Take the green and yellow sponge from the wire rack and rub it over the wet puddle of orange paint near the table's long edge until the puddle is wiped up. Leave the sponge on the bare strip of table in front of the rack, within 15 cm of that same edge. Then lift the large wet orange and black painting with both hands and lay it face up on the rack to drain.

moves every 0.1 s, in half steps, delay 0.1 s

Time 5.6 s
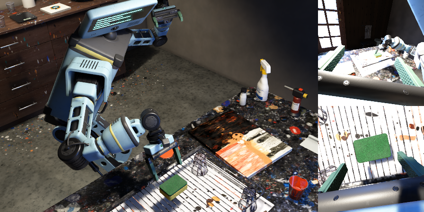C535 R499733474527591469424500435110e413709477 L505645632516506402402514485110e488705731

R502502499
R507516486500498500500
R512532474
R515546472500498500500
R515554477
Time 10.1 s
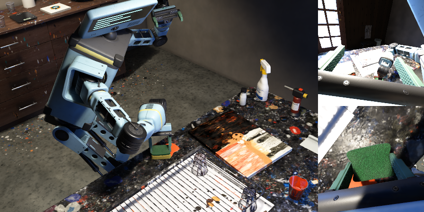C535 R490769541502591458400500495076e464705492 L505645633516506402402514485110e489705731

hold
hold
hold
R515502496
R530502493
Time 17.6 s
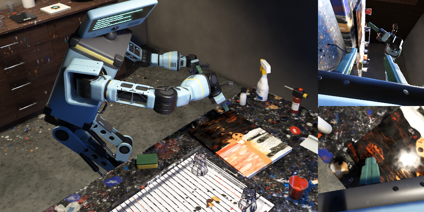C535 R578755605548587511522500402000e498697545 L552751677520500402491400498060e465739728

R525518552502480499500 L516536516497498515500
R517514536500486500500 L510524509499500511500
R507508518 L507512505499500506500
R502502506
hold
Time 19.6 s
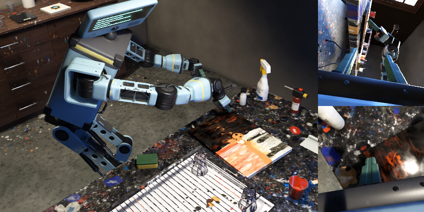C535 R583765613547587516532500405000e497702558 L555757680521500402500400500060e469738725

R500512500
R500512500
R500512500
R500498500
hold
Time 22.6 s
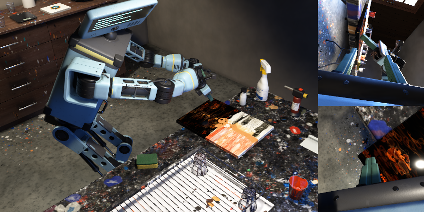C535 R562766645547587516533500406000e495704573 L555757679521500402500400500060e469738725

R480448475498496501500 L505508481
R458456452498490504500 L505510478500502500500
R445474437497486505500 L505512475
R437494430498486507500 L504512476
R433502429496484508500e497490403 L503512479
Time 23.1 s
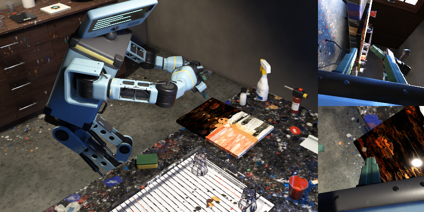C535 R550757633543588519541499409000e498699552 L556760673520500402500400500060e471739721

R432504424495484507500e493488407 L505512478
R433502426495484507500 L506510476500502500500
R430504425496484508500 L505512478
R433502426496484508500 L505510478
R432502424496486508500 L504512476
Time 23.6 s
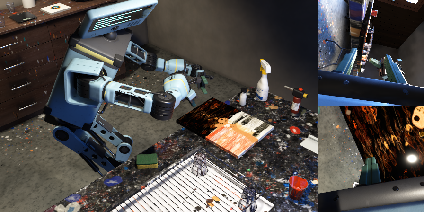C535 R531757613535591522554499416000e493697527 L557763667519500402500400500060e473740717

R433502426497486505500 L505510478
R431502427497484505500e464486423 L505512478500502500500
R431504427495484507500e461484425 L505512478
R435506429496484508500e457490429 L505510478
R446520441498488507500e460500442 L503510479
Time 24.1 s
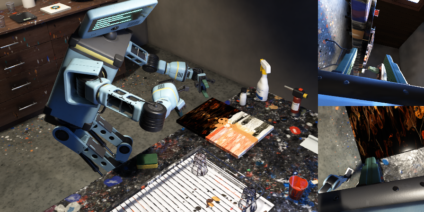C535 R513758594527593523566500425000e482694507 L559766661518500402500400500060e476741712

R463532458498492504500 L504508483
R481538480 L504508489
R493534495498498501500 L504506492
R500520500
hold
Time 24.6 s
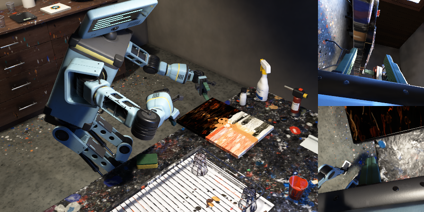C535 R507766588524594523569501427000e478697502 L559768658518500402500400500060e477741710

hold
L500500500
L500500497500500500490
R505506503 L503502487
R514514507 L508504475
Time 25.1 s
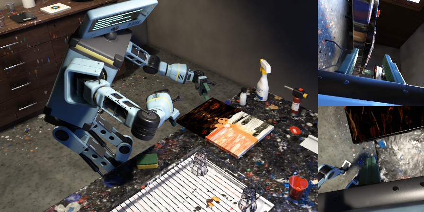C535 R508766588524594523569500427000e478697502 L560768657518500402500400500050e477741710

R519522510 L511504463
R523524515502500499500 L511502454
R523518518 L510502455
R521510516 L508500462
R514504514 L507500474
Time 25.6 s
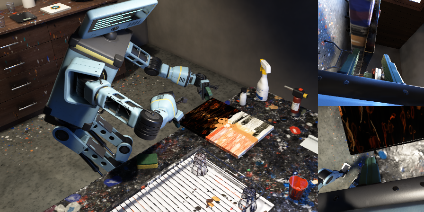C535 R514771592525594524569500427000e481701507 L562768646518500402500400500050e480741703

R510500512 L505500481
L502500490
R501500502 L500500497
L500500500500500500460
L500500500500500500460
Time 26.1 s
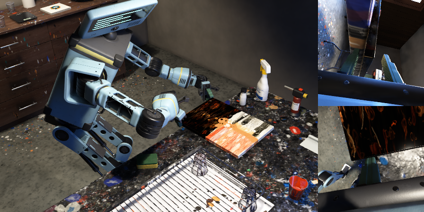C535 R515771594525594524569500427000e482701509 L563768643518500402500400500046e480741702

L500500500500500500460
L500500500500500500468
hold
hold
hold
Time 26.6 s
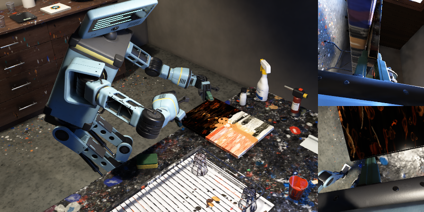C535 R515771594525594524569500427000e482701509 L563768643518501402500400499016e480741702

R503500503
R507500505
hold
hold
hold
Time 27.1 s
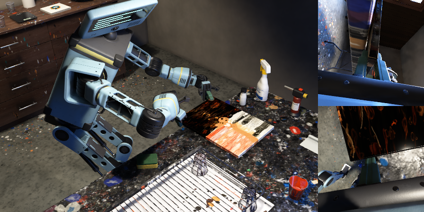C535 R515771594524594523569501427000e483701509 L563768644518501402500400499016e480741702

hold
L497498497e502492512
Le505486519
Le508486519
R503500503 L497498497e508486516
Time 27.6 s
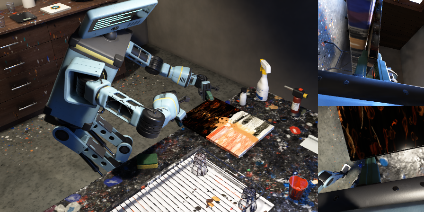C535 R516771594524594523569501427000e483701509 L563768644519501402500400499016e481739705

Le510484515
Le512482514
L497498497e512482511
Le510480509
Le512480508
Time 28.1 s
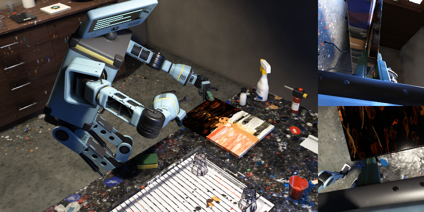C535 R516771594524594524569501427000e483701509 L563769644519501402500400499016e483735709

Le512480508
Le514480507
L497496497e514480504
Le513480503
L497496497499502498500e514480501
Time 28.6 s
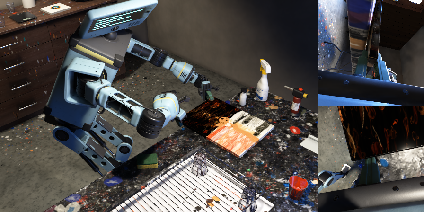C535 R516771594524594524569501427000e483701509 L563768644519501402500400499016e486730712

Le514480498
Le514480498
Le515482496
R501498502 L499490498
R501494502 L499468498497502497500
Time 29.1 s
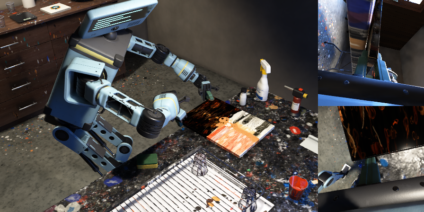C535 R516771594524594524569501427000e483701509 L563768644519501402500400499016e490724713

R501482502 L497442497493502495500
R504446502e507464496 L497412497e497460547
R504416499 L498396494e497452547
R504400489 L499394483e498456535
R503408469 L499410462e506470513
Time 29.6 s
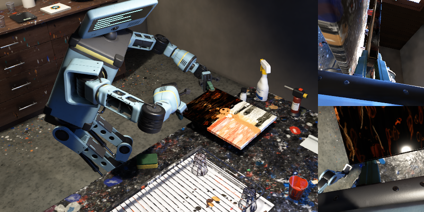C535 R517755594525594524569500427000e483691507 L563747642519502402499400498016e490711726

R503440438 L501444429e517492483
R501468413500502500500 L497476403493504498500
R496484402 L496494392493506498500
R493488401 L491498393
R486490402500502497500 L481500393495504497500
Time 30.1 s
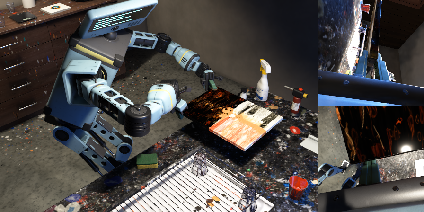C535 R515745571524594523568501427000e467685490 L562739619518500402500400500016e495711717

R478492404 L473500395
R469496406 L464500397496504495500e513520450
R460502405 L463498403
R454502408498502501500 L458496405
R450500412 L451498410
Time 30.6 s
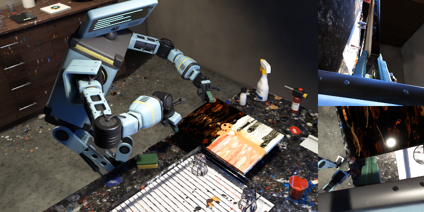C535 R507744548526594523567500426000e446684478 L554740595516502401499400498017e498714706

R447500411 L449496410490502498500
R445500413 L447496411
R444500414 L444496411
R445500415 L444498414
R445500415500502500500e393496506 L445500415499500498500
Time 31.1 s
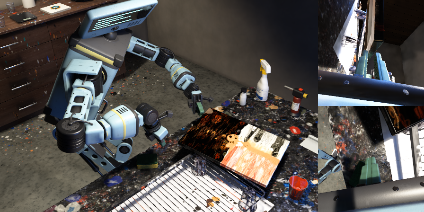C535 R492744525526594523567500426000e415682473 L539739571515498401498400501000e497722694

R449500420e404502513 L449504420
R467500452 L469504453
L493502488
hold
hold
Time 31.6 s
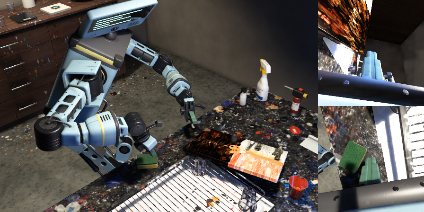C535 R483744512526594523566500425000e396682475 L530739558515498401498400502000e495728683

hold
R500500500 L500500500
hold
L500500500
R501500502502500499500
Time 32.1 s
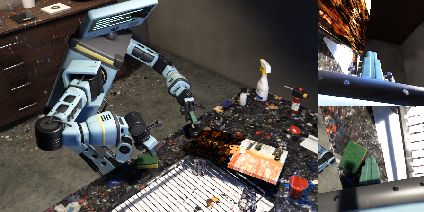C535 R483744512526594523566500425000e396682475 L530739558515498401498400502000e495728683

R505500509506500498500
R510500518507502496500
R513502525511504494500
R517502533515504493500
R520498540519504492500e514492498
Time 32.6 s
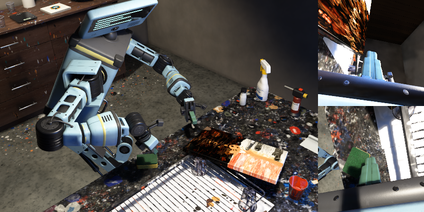C535 R485745516530591529565503424000e397682475 L530739558515498401498400501000e495728683

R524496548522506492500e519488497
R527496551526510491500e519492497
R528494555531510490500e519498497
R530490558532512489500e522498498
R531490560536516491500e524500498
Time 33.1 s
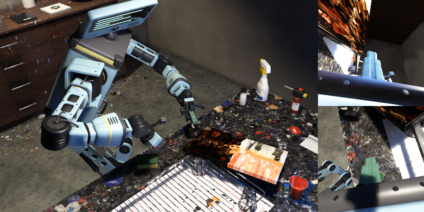C535 R493743529541579546560516421000e402680474 L530739558515498401498400501000e495728683

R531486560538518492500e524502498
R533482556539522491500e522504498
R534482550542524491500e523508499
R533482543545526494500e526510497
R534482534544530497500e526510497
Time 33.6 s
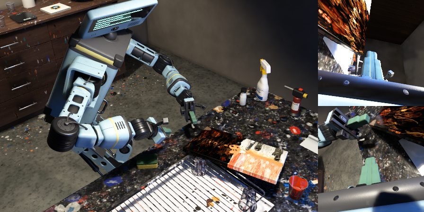C535 R503739545559551562544544422000e410682473 L530739558515498401498400501000e495728683

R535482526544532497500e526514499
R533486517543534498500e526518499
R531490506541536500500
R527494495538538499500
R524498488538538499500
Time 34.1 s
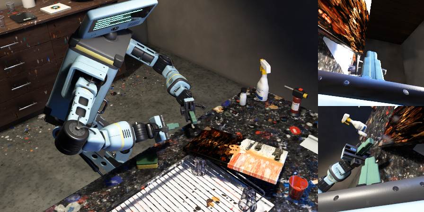C535 R511735549578528557524570433000e416685473 L530739558515498401498400501000e495728683

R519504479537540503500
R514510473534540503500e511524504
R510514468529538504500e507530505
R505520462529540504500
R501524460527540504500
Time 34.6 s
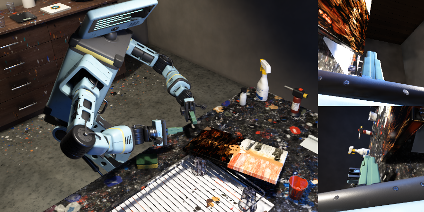C535 R515738541595515529499590457000e420693473 L530739558515498401498400501000e495728683

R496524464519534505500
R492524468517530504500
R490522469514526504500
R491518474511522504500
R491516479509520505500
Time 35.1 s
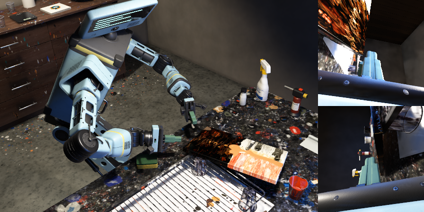C535 R513744532599516505486595473000e421697474 L530739558515498401498400501000e495728683

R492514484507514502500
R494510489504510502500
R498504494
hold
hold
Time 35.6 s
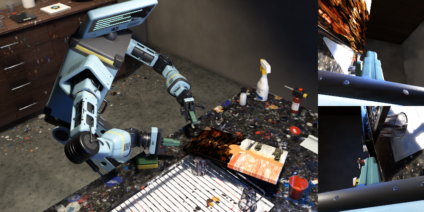C535 R512746530598517498483596478000e422699474 L530739558515498401498400501000e495728683

R500500500500500500540 L500500500500500500540
R500500500500500500540 L500500500500500500540
R500500500500500500539 L500500500500500500540
L500500500500500500540
L500500500500500500528
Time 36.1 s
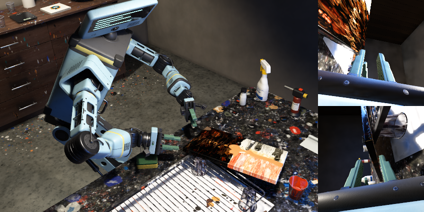C535 R512746530598517498483596478046e422699474 L530739558515498401498400501042e495728683

hold
L501500502
R506502501 L510504515498498504500
R516504500 L521510535498496510500
R527506501 L532518557496494517500
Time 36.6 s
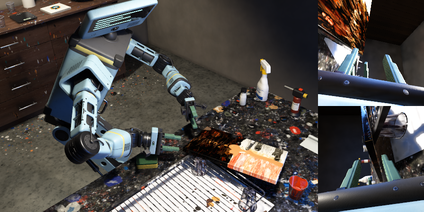C535 R513747530598517498483596478046e422700475 L532740561516498401501400502056e494728686

R534508500 L542522572495492522500
R538510499 L547526581495492525500
R538510499 L547524581494492524500
R534508500 L542522572494492521500
R528506500 L537520563495494519500
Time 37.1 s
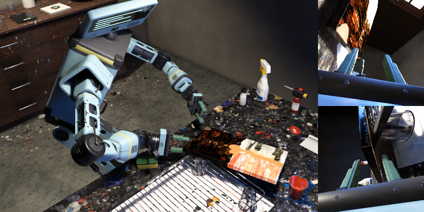C535 R523749529598517498483596478046e427704476 L545747581524498403522403508056e493728699

R523504499 L528516549497496515500
R517504499 L522512536498496510500
R510504499 L513506518
R503502500 L504502507500500503500
hold
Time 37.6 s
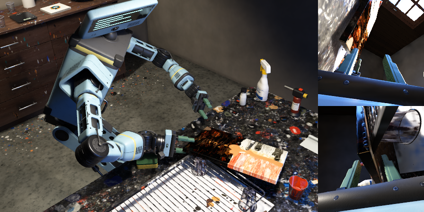C535 R527750529598517498483596478046e429706477 L550749589526498404530405510056e492727702

R498500501500500500460
R500500500500500500460
R500500500500500500460
hold
hold
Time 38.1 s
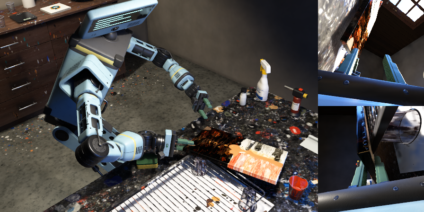C535 R527750529599517498483596478015e429706477 L550749590526498404531405510056e493727703

hold
hold
R501492502503502503500
R504482505504502505500
R507472505506504508500
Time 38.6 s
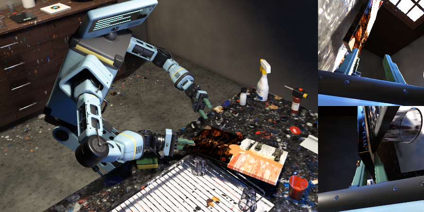C535 R527748530598519497481596480016e429706477 L550749590526498404531405510056e493727703

R509462505509504511500
R512458505509504511500
R512460505507504512500
R511470504505502509500
R507480502504502505500
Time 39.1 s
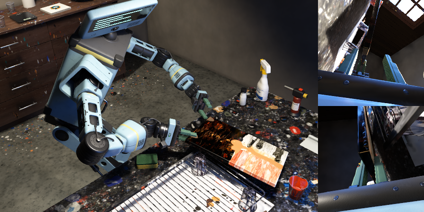C535 R530738531596529495471595488016e431701476 L550749590526498404531405510056e493727703

R504490502503502503500
R501494502
hold
hold
L506500479500500500495
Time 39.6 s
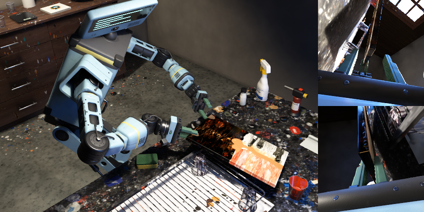C535 R530737531595530495470595490016e431701476 L550749590526498404531405510056e493727703

R500500500498500501500 L512500459
L515498446
L516500448
L514500457
L510498471
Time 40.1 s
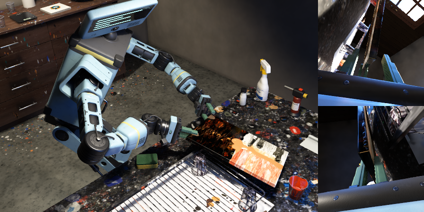C535 R530737531595530495470595490016e431701476 L553749577526498403531405510051e495727690

L506498485
hold
hold
L500500500500498500460
L500500500500500500460
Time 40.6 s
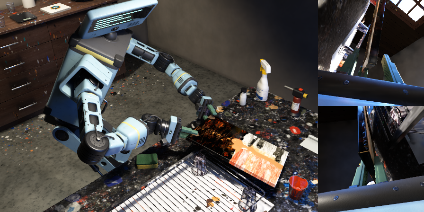C535 R530737531595530495470595490016e431701476 L554749575526498404531405510051e496726687

L500500500500500500460
L500500500500500500465
hold
L500502500500500500500
L500500500
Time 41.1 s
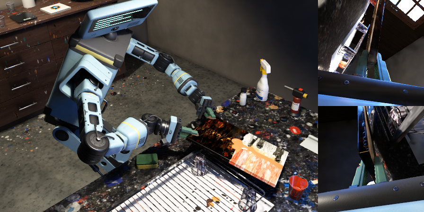C535 R530737531595529495470595489015e431701476 L554749575527498404530405510016e496727687

R499500498502500496500 L500492500502500493500
R495500497505502488500 L500482500504502486500
R490496498505502478500 L500470500506502476500
R490496498505502472500 L500466500505502472500
R492498499505502472500 L500466500507502471500
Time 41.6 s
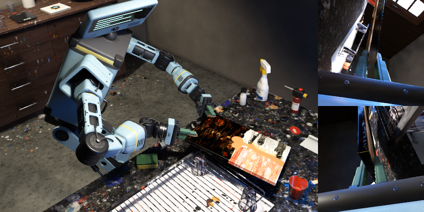C535 R529737531599516495483598495015e429703476 L554744575526499403517402506015e497724689

R496498501505502472500 L503464500507504471500
R497498500504502476500 L503470500505502475500
R498498501502502483500 L500478500503502482500
R498498501501502492500
R500498500499500496500 L498496501501500494500
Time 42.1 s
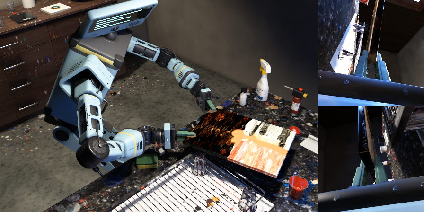C535 R528738531600500494500600499015e429708478 L555738575524499403500400501015e499721690

R500498500
hold
R497498500 L499498498
R487498490497502497500 L491498489500502497500e502496493
R473498481499504496500 L479500478499504496500e501500489
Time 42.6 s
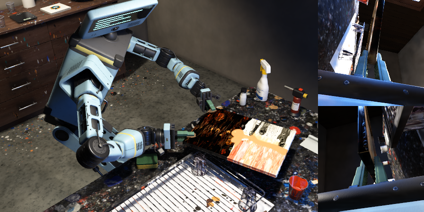C535 R528738531600500494500600499015e429708478 L554738574524499403500400501015e499721691

R457498471498506494500 L466500466499506496500
R445500462498508494500 L456502456499508496500
R443498459497508497500 L455500452499508496500
R443498459497508497500 L455502452499508498500
R443498459499508496500 L453502450499508496500
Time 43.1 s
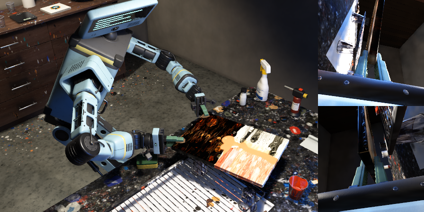C535 R513738521599498487501600498015e420699474 L542738562517498401499400501015e498723684

R443500459499508496500 L453502450499508496500
R443500459499508496500 L453502450500508497500
R443500459497510497500 L453504450500508497500
R444500458497510497500 L455504449499508498500
R444500458497508497500 L455504449500508497500
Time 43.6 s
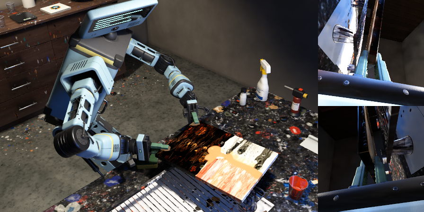C535 R496739510598498479502600498015e414688473 L529739549508498400499400502015e496725674

R444500458499508496500 L455502449500508497500
R444502458499510496500 L455504449500508497500
R444502458497510497500 L455504449500508497500
R444500458497508497500 L455504449500508497500
R446500457497508497500 L455504449500508497500
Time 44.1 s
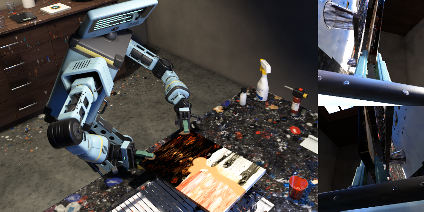C535 R482740500596498472502600498015e411680473 L518740536501498400499400502015e495725665

R446502457499510496500 L455504449500508497500
R447504458499510496500 L455508449500508497500
R448510460499508498500 L458512452500508497500
R467520473499506498500 L470522467
R484528487 L487530485500502497500
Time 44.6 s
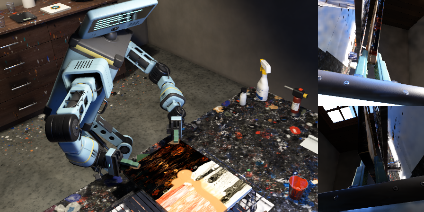C535 R467743489594499465501600498015e410676473 L505743522493498400500400502015e489726650

R496526495500502497500 L496526495
R499518498500502497500 L499518498
L498508501500500497500
hold
hold
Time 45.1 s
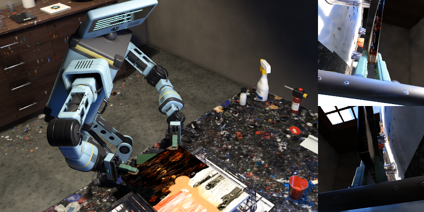C535 R466748488593499465500600499015e410680473 L505748522493499400500400501015e487727648

hold
R500500500 L500500500500500497500
R500502500503502500530 L500500500502500499530
hold
hold
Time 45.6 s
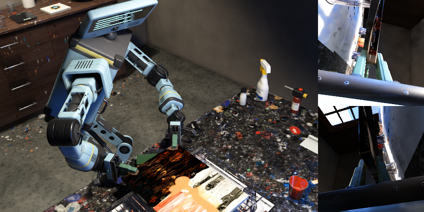C535 R466748488593501464500600501029e410679473 L505747522493500400500400500028e487727648

R500502500499500498500
R497502500 L501500504
R480500507 L502500524
R460498515 L503498547
R441496520 L504494570
